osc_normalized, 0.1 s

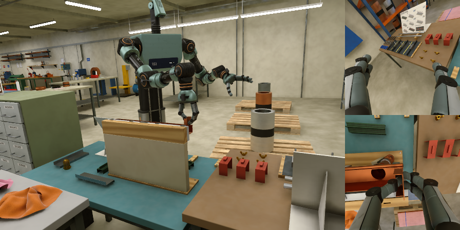R 657 -203 331, 6 0 -100, 88 47 5, 0, tips 0 -6 144, 12 6 146, -12 6 146. L 536 287 426, 91 -14 -39, -34 -79 -52, 126, tips 0 75 145, 12 -74 147, -12 -74 147. Base. Camera 1501 -826 614, -82 52 -23, 55 84 -6

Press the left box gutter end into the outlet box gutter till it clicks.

[0.000, 0.000, 0.000, 0.000, 0.000, 0.000, 1.00, 0.000, 0.000, 0.000, 0.000, 0.000, 0.000, 0.000, 0.000, 0.000, 0.000, 0.000, 0.000, 0.000, 0.000, 0.000, -1.00, 0.000, 0.000, 0.000, 0.000, 0.000, 0.000, 0.000, 0.000, 0.000, 0.000, 0.000, 0.000]
